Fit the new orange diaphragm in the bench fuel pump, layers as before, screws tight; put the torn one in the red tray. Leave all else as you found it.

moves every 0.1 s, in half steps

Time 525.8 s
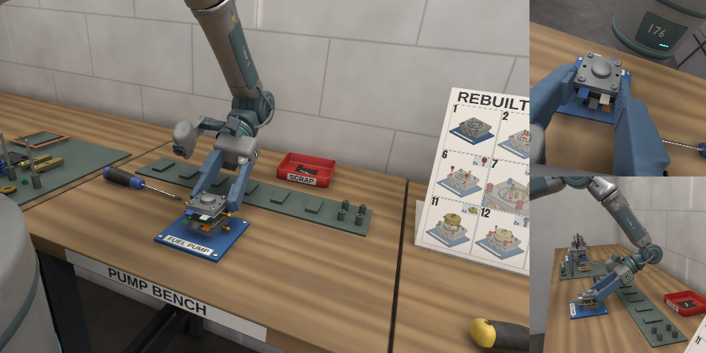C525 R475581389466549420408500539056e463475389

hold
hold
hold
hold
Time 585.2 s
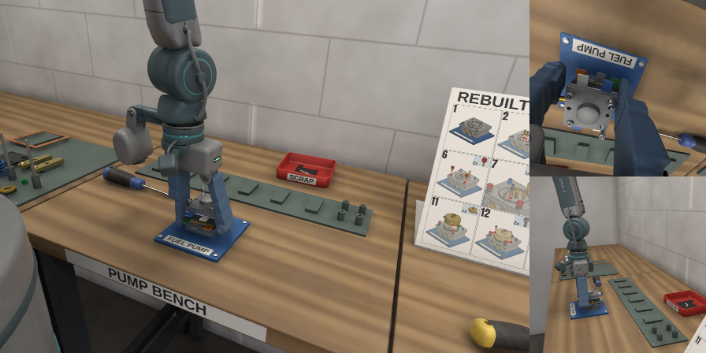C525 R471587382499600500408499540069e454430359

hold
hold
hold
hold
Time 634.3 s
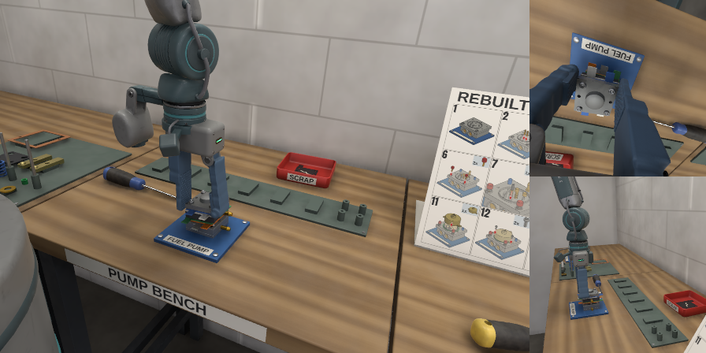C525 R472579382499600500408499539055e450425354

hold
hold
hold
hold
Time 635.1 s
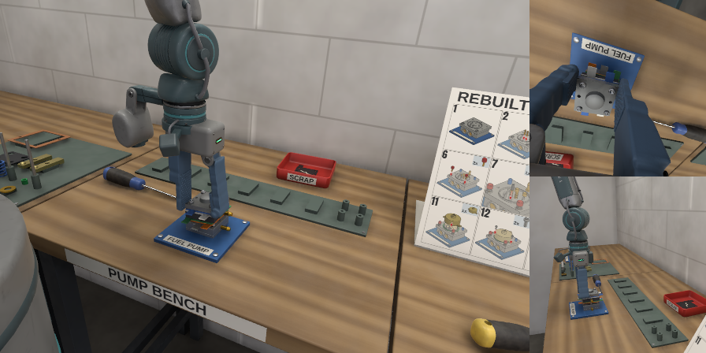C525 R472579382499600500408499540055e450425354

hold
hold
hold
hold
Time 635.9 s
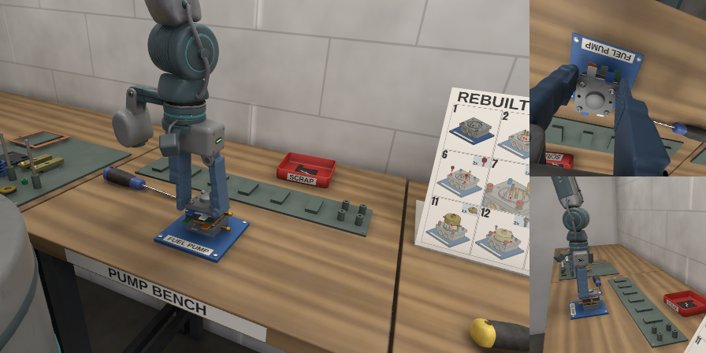C525 R472579382499600500408499539055e450425354

hold
hold
hold
hold
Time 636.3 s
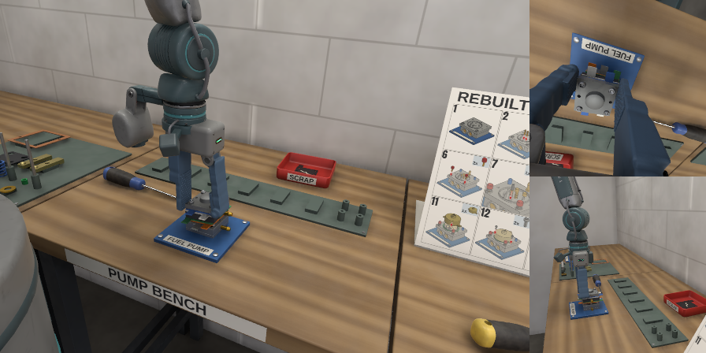C525 R472579382499600500408499539055e450425354

hold
hold
hold
hold
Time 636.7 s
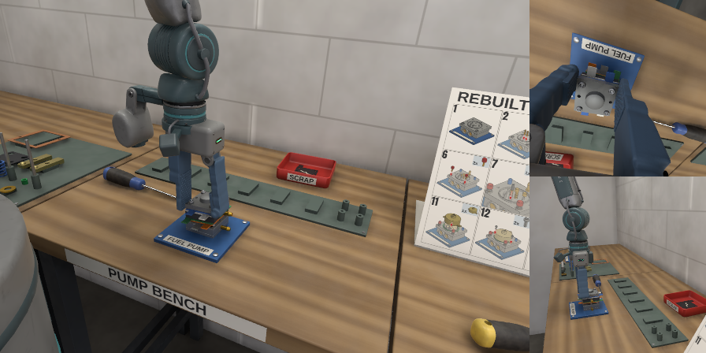C525 R472579382499600500408499539055e450425354

hold
hold
hold
hold
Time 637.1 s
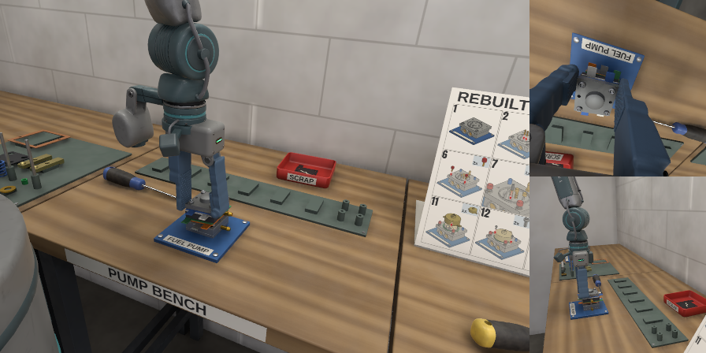C525 R472579382499600500408499539055e450425354

hold
hold
hold
hold
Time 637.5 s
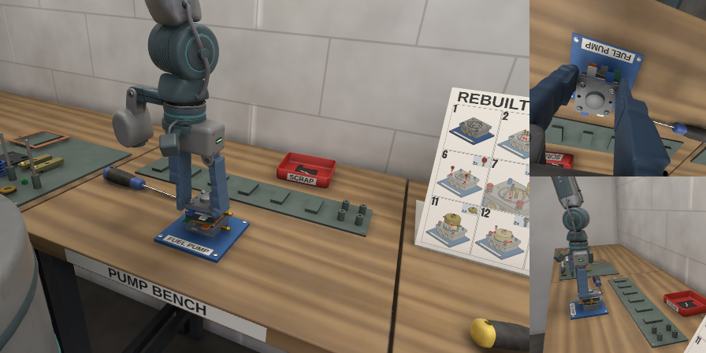C525 R472579382499600500408499539055e450425354

hold
hold
hold
hold
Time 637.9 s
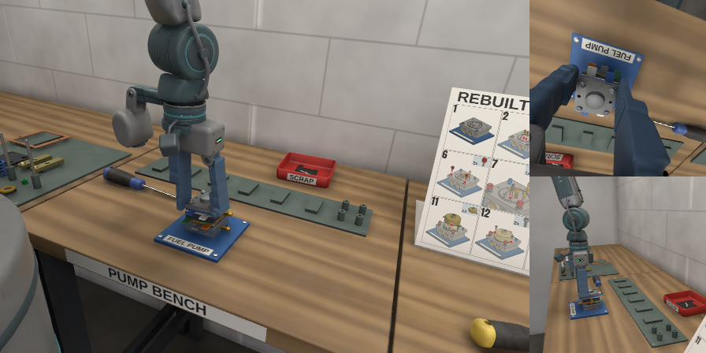C525 R472579382499600500408499539055e450425354

hold
hold
hold
hold
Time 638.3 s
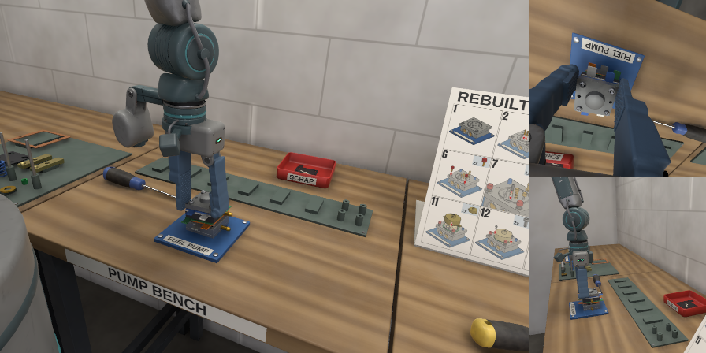C525 R472579382499600500408499539055e450425354

hold
hold
hold
hold
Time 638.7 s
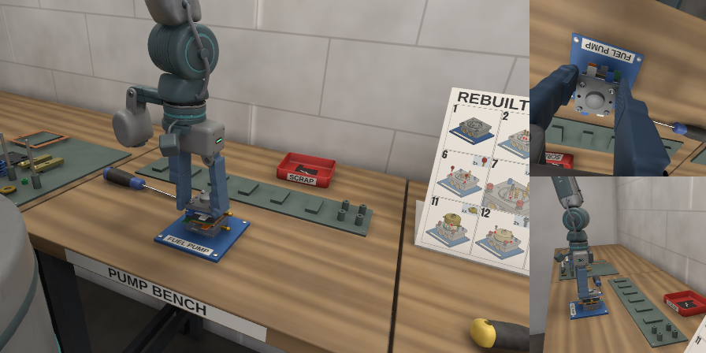C525 R472579382499600500408499539055e450425354

hold
hold
hold
hold
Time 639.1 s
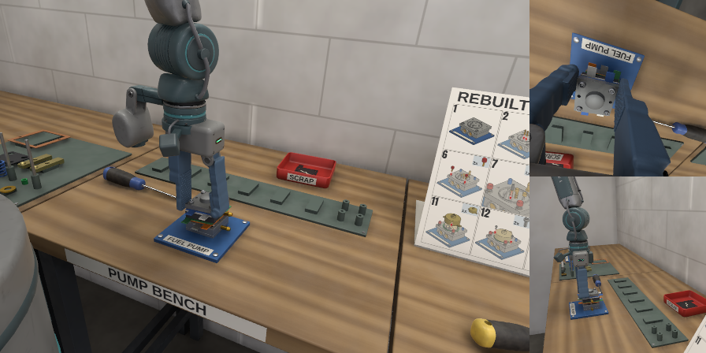C525 R472579382499600500408499539055e450425354

hold
hold
hold
hold
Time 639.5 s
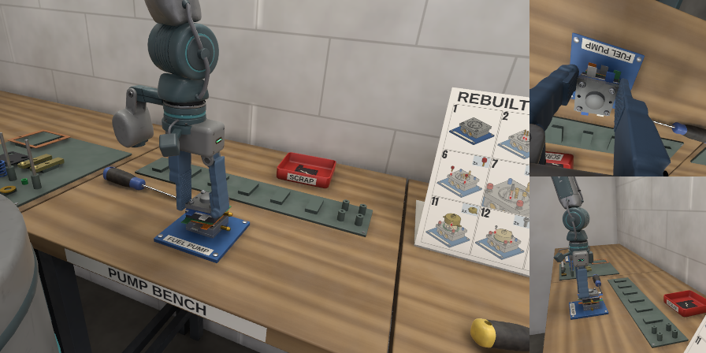C525 R472579382499600500408499539055e450425354

hold
hold
hold
hold
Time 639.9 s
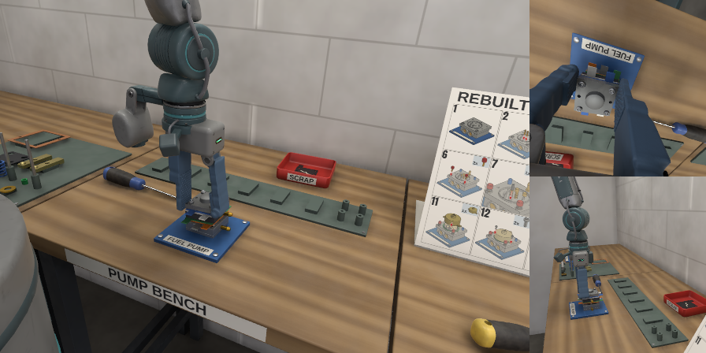C525 R472579382499600500408499539055e450425354

hold
hold
hold
hold
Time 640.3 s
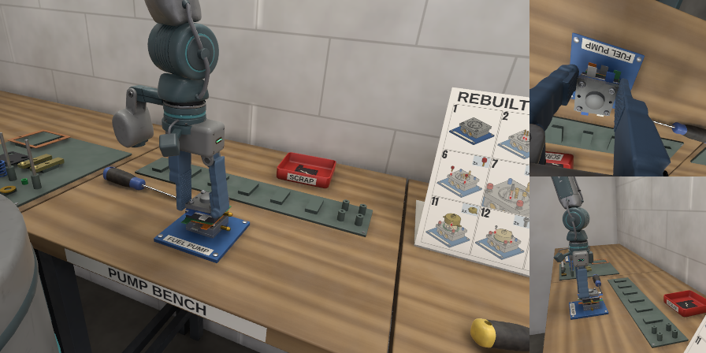C525 R472579382499600500408499539055e450425354

hold
hold
hold
hold
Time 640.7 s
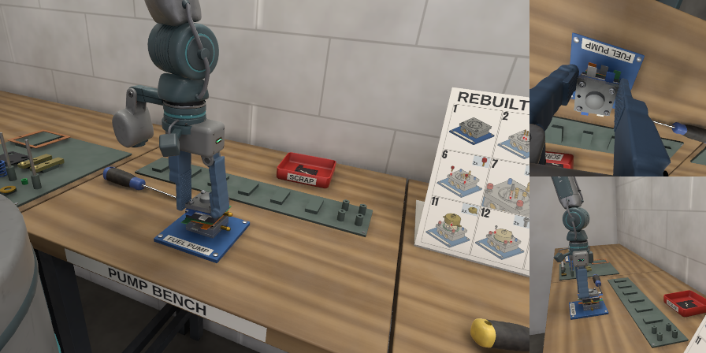C525 R472579382499600500408499539055e450425354

hold
hold
hold
hold
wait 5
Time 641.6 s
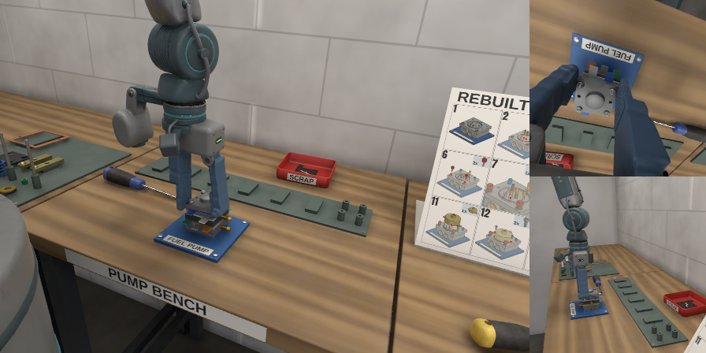C525 R472579382499600500408499539055e450425354

R497496499503500501500
R497496499503500503500
R497496499503500503500
R498496501504500505500
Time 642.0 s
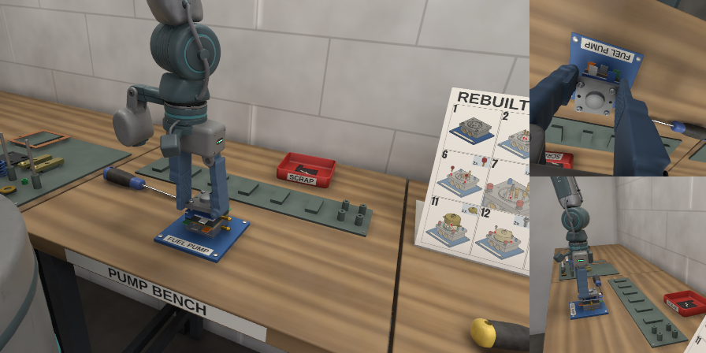C525 R472579382498600502408497539055e450425354

R496496502506500504500
R497496499506500504500
R497496499504500505500
R497496499503500503500
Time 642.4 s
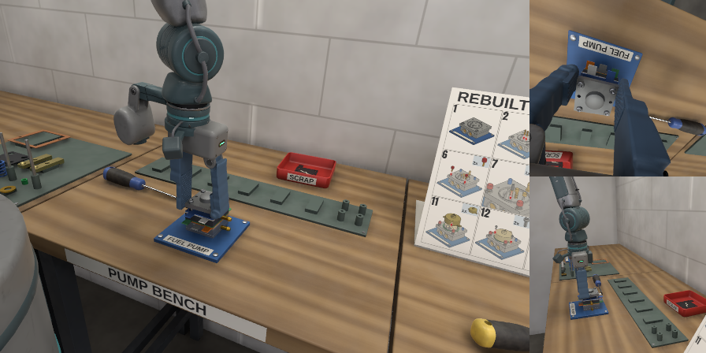C525 R472578382494600505408493539055e451425352

R497496499
hold
R497496499501500502500
hold
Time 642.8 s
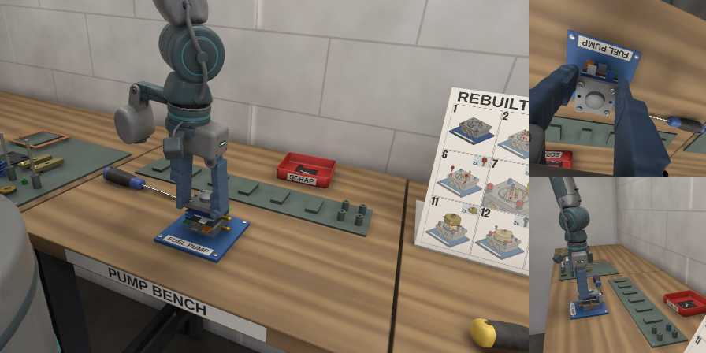C525 R472578382494600506408492539055e452425352

hold
hold
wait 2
R497498499
R497500499499500498500
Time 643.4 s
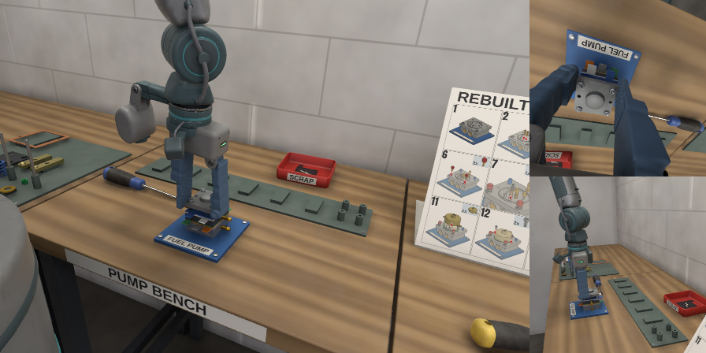C525 R472578382493600506408491539055e452425352

hold
R497502499
R498502496
R498502496
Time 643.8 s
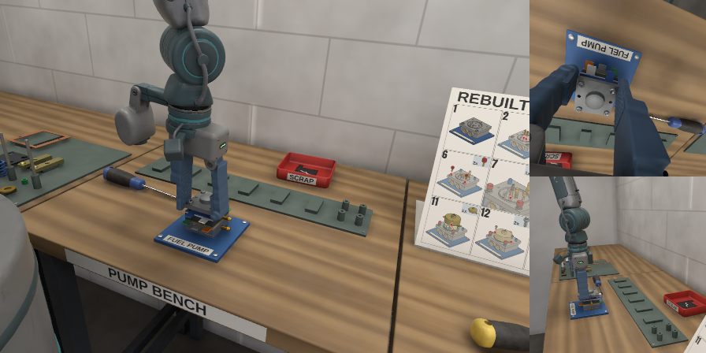C525 R472579382494600506408492539055e452425352

R497502499
R497502499
R497498499
hold
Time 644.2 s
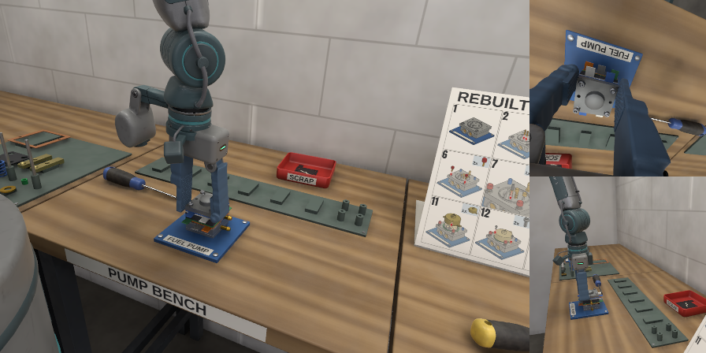C525 R472580382493600506408492539055e452426353

hold
hold
hold
hold
R497496499
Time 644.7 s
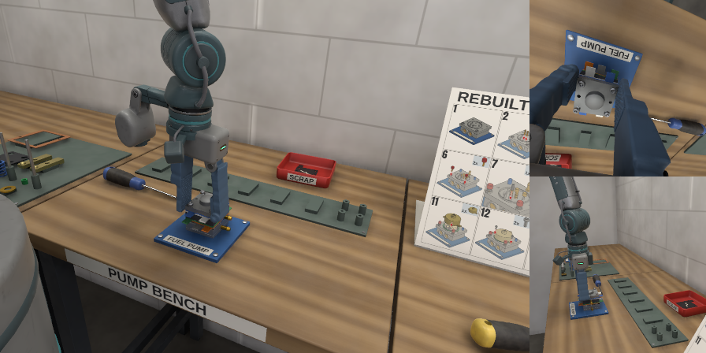C525 R472580382493600506408492539055e453426353

hold
hold
hold
hold
hold
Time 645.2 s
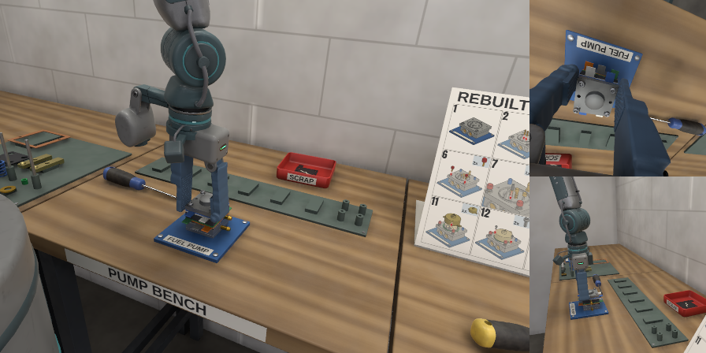C525 R472580382493600506408492539054e452426353

hold
R497496499501500497510
R497496499499500498506
hold
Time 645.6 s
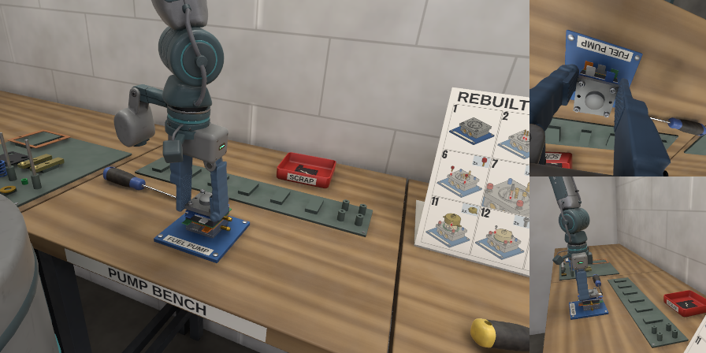C525 R472579382494600506408492539055e452425353

hold
R497498499
hold
hold
R496498500
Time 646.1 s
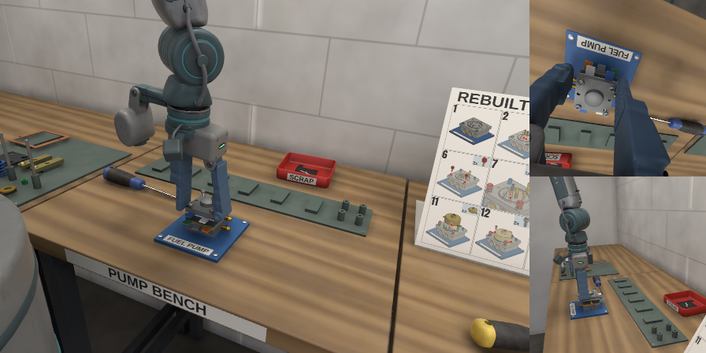C525 R472579382494600505408493539061e452425353

hold
hold
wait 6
R497494499
R497486499
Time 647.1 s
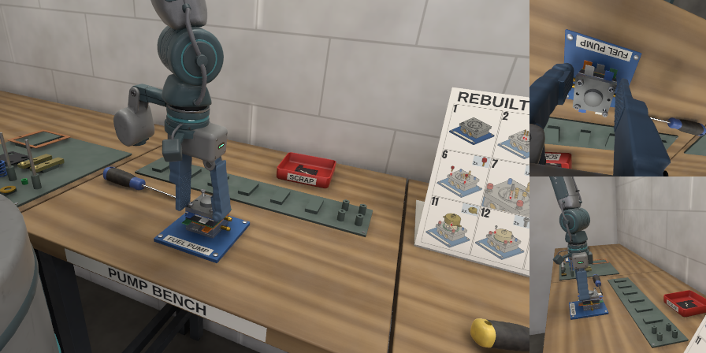C525 R471579382494600505408493539061e452425353

R494472500500496500500
R489462505500490500486
R469462519501468497500
R448470537499444498500
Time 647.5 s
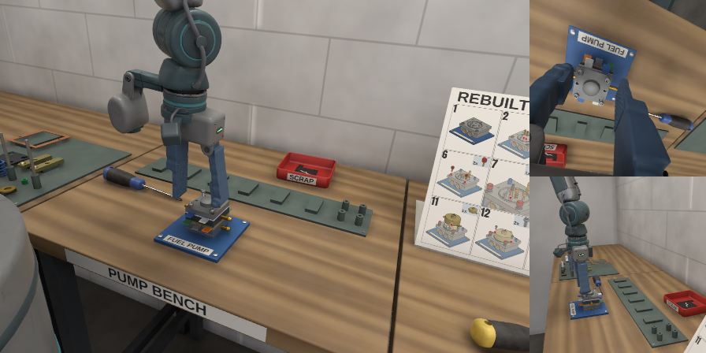C525 R469573384494600505405493530060e446421350

R427484554499418496500
R417492566499402494500
R410498568500398494500
R410498568501400496500
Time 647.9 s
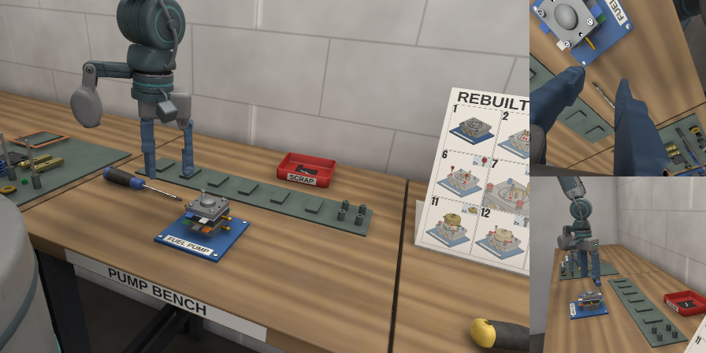C525 R453571397497600500406497467047e435421357

R410498568501402496500
R411498571502406497500
R410502571503420497500
R415508567504436499500
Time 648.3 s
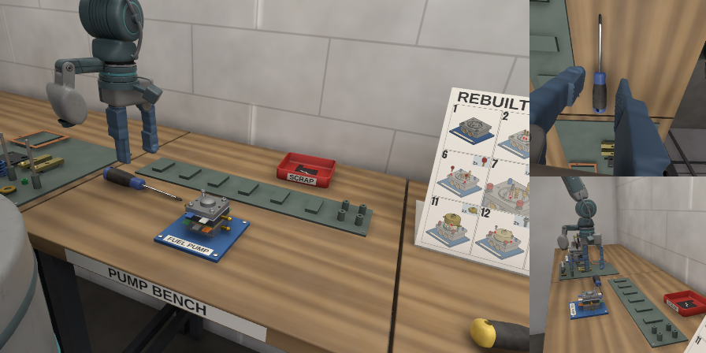C525 R435571411500600499445499416047e424424365

R433516550503462501500
R456522533501484502500
R480518515
R495512504503500501500
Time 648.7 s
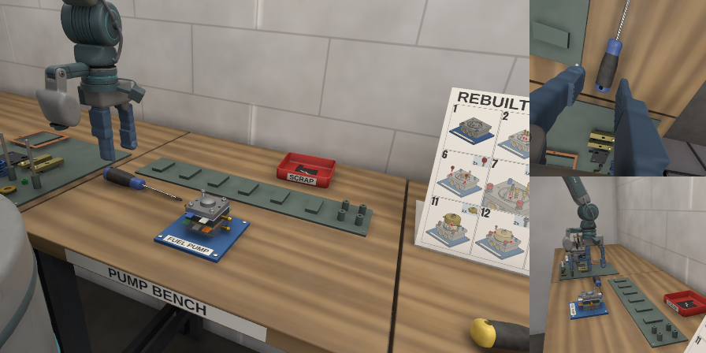C525 R425575419500600499462500408047e418428371

hold
R501500497
hold
hold
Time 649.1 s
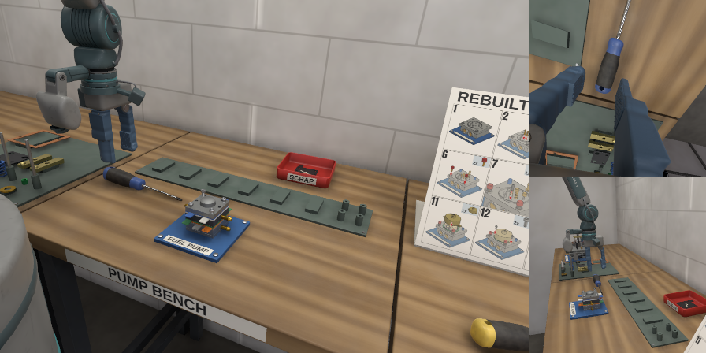C525 R425576420500600501461501408047e418428372

hold
hold
R503498497
hold
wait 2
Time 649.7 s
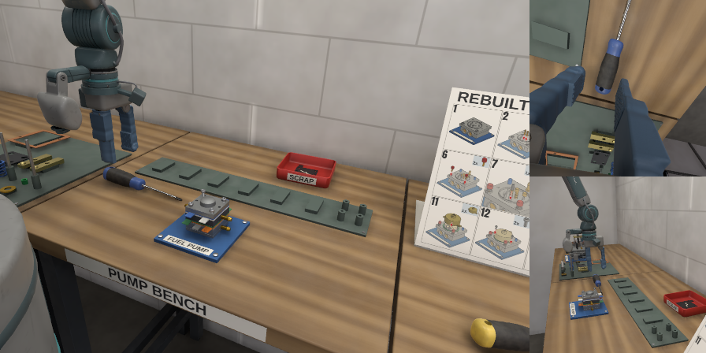C525 R425576419500600501461501408047e419428372

R502516499500502500500
R502534499498504501500
R502548499498504501500
R503550501500504500500
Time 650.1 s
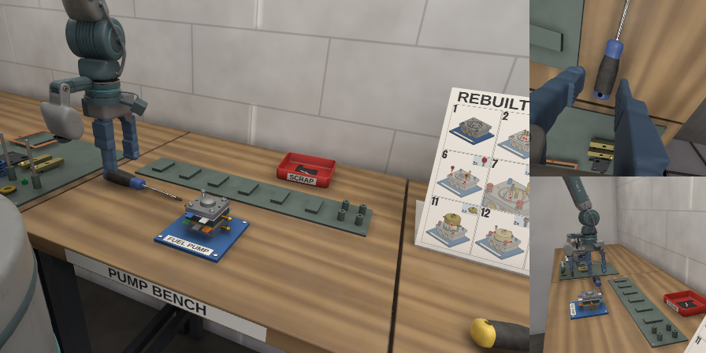C525 R425582420500600500460499409047e419432377

R501544497
R501536497500502500460
R501522497500500500460
R501514497500500500460
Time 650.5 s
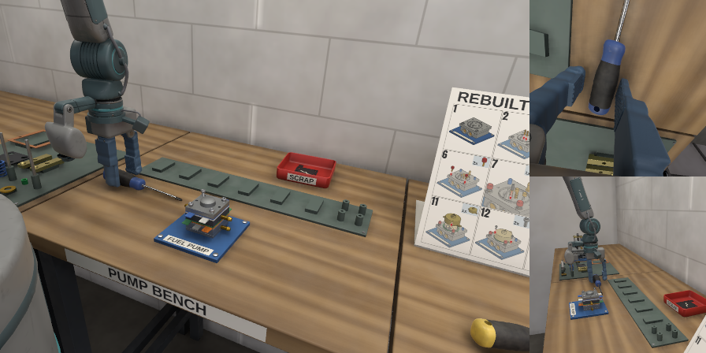C525 R425590420500600499458499409047e420438382

R499504498502500499460
R501502497500500500490
R501502497500500500490
R501502497501500502490
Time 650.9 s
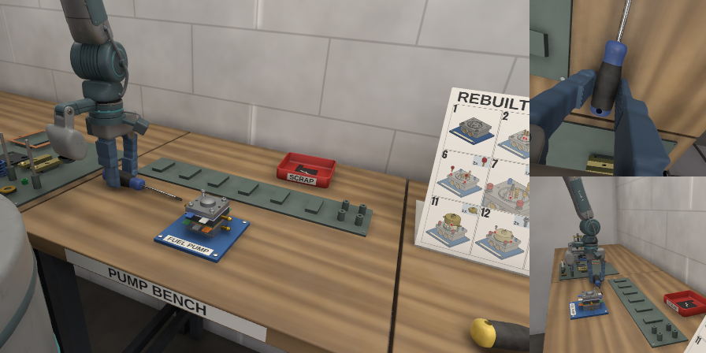C525 R425591420500600500458500409032e420438382

hold
hold
hold
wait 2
R500492496
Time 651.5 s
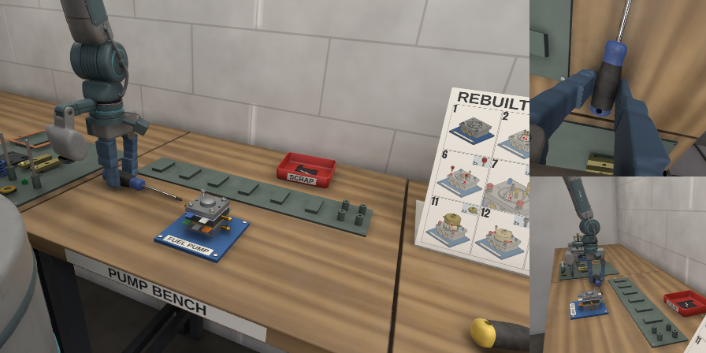C525 R425591420500600500458500409032e420438382

R500478496
R499456498
R499440498
R504426505502500505500
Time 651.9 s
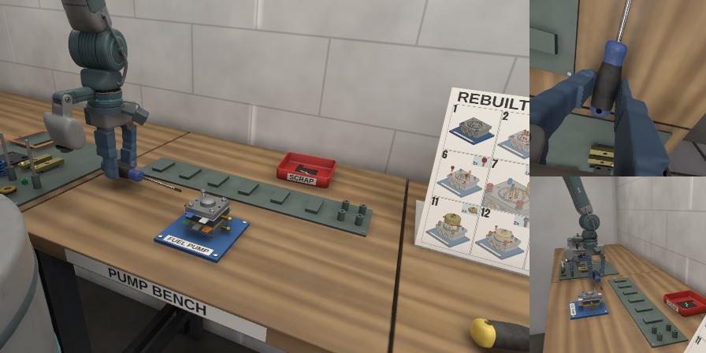C525 R425584420499600500458500409032e420433377

R510418513506498513500
R522408530510498526500
R532404543517498538500
R541402558523498551500
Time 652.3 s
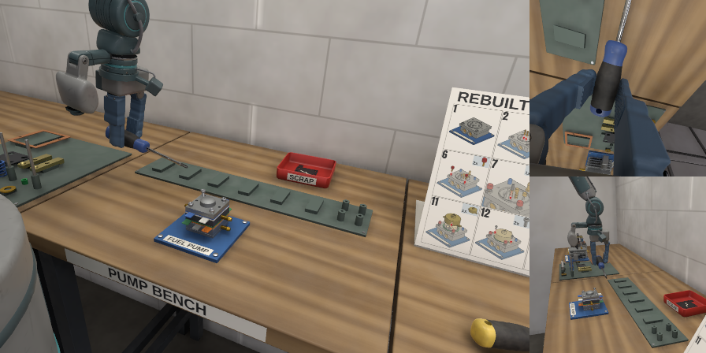C525 R429566425483598506459499409032e426425366

R546408565528498558500
R547430569527498558500
R546456561527498552500
R536494545520500542500
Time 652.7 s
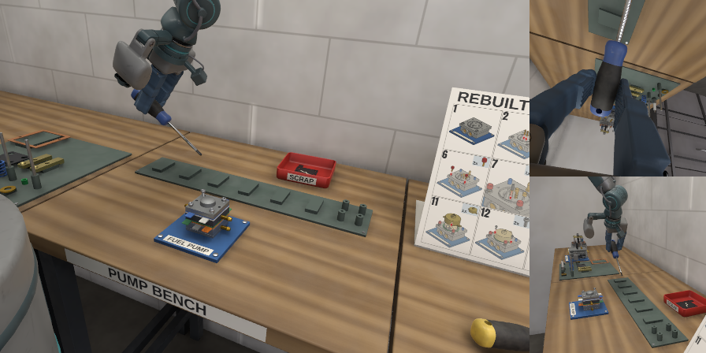C525 R439552438448582522461499408032e441429366

R527520528514500529500
R513526512508500514500
R505516502
R499506496
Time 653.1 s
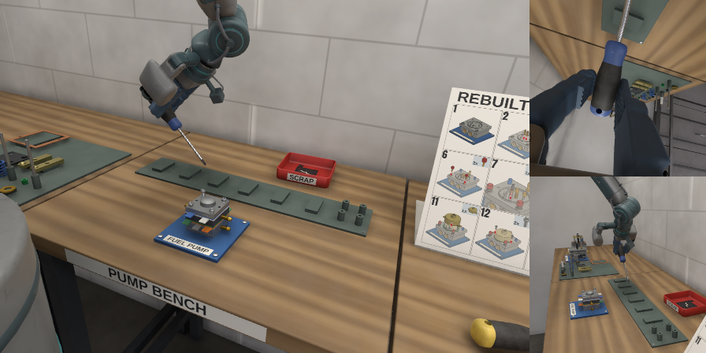C525 R443556442437573527461500408032e450437371

hold
hold
R499500498
hold
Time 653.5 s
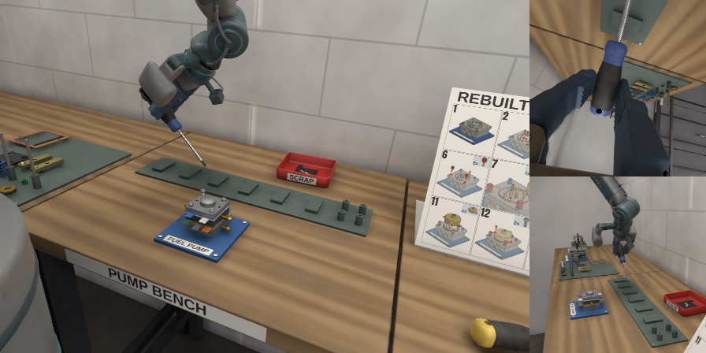C525 R443557442437573527461500408032e450437371

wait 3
R497496499
R495496498
hold
hold
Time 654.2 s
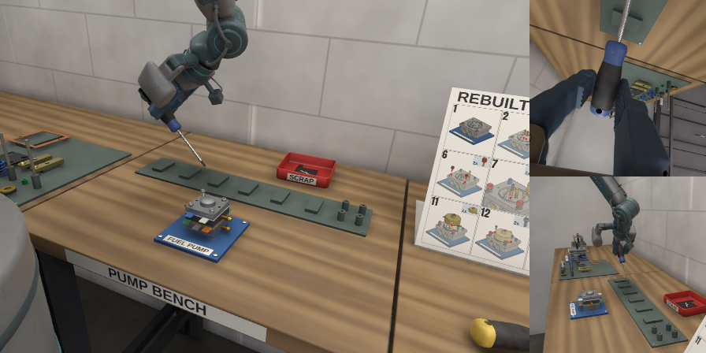C525 R442557442437573526461500408032e450437371

hold
R503504497
R507514495
R512522493
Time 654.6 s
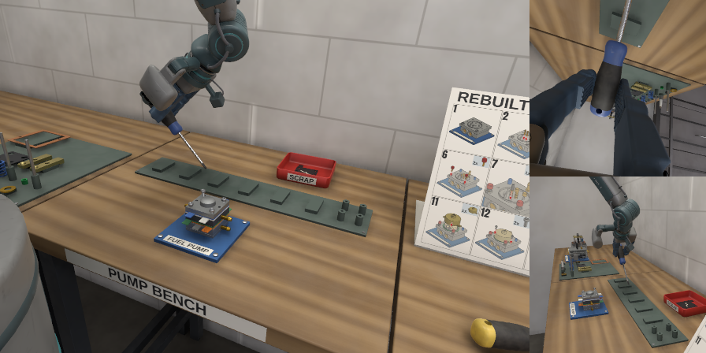C525 R443559442437573526461500408032e450438371

R516526491
R518522491
R518514491
R514506492
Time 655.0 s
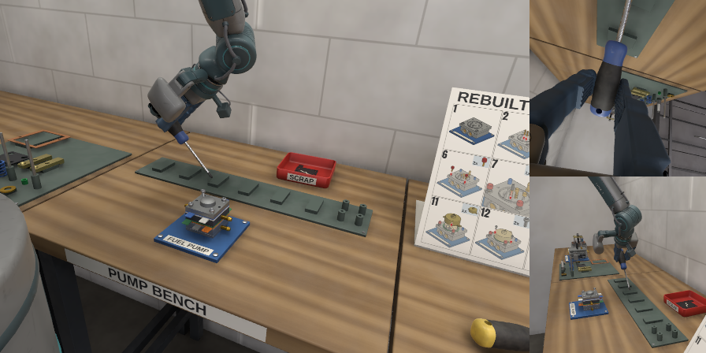C525 R447564440437573526461500408032e454441373

R509502494
R507496495499500496500
R507492495497500493500
R514486492495500487500
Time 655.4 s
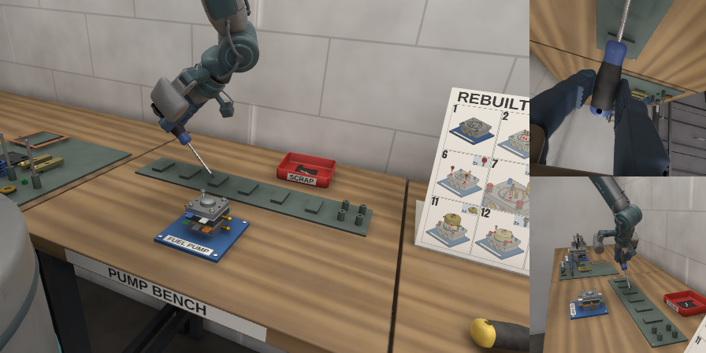C525 R449563440439575526461499408032e454441372

R522482489492500480500
R531478485489500472500
R536476481487500468500
R544474480486500465500
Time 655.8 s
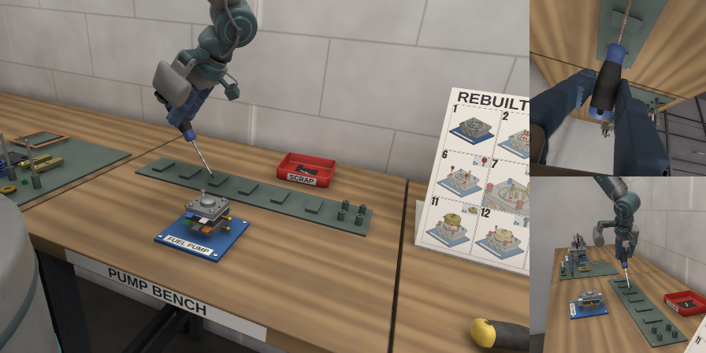C525 R455559437453586520461500408032e450435368

R549476478482500462500
R553480476482500460500
R553484476483500459500
R552490474484502461500
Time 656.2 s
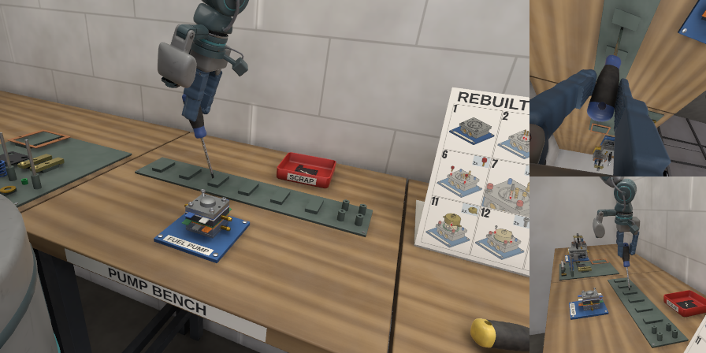C525 R466555433477597509461500408031e444429365

R549494476486502465500
R544500480487500469500
R536504483487500473500
R525506487490500480500
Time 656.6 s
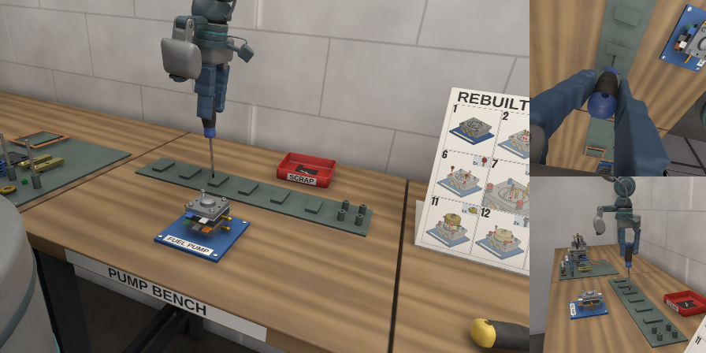C525 R474553430496600502461500408031e441427364

R515508489495500487500
R507510491496500491500
hold
hold
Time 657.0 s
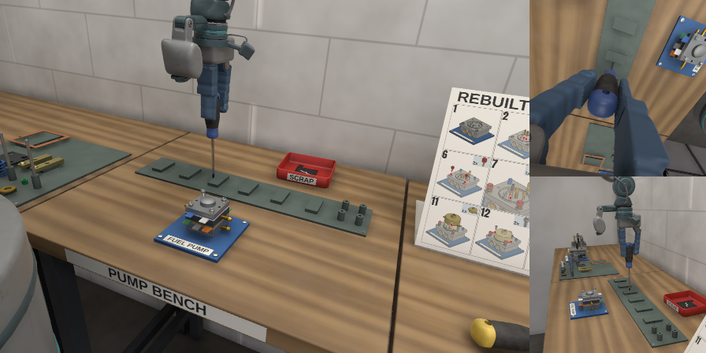C525 R475553430500600501461501408031e441427364

hold
R498492494497498499500
R495472489497492499500
R496438476499480498500
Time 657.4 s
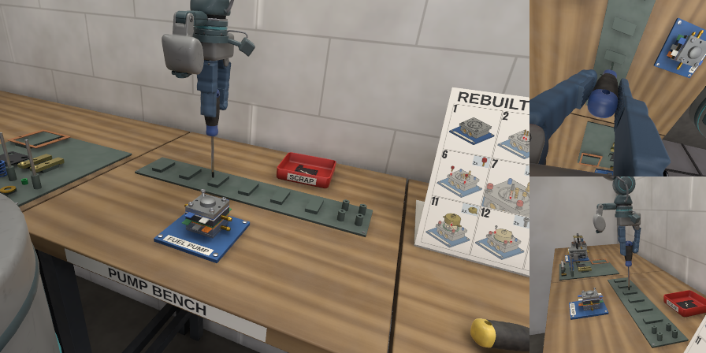C525 R475550429500600500464500407031e440426363

R499414458499468498500
R503418429500454500500
R506440405501442502500
R507466387500434502500
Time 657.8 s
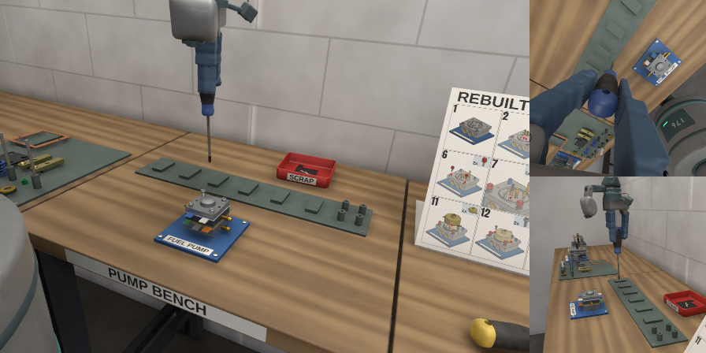C525 R476536416500600500493500400031e435417348

R507482381498430500500
R507496384498424498500
R508502396498422498500
R506504426498440499500
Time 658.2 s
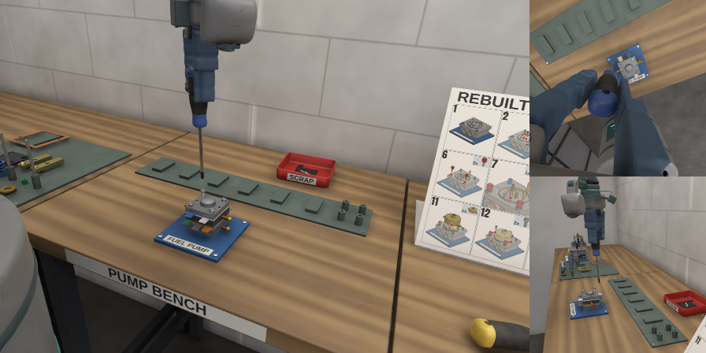C525 R478535391500600500550500413031e431410334

R504504457498464499500
R501504484500484500500
R497502493500494500500
hold
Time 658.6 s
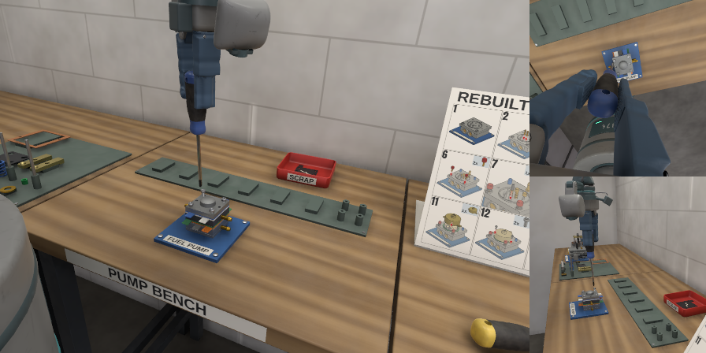C525 R479536388500600500559500419031e431410332

hold
hold
R503500500
R506500499
R504502498
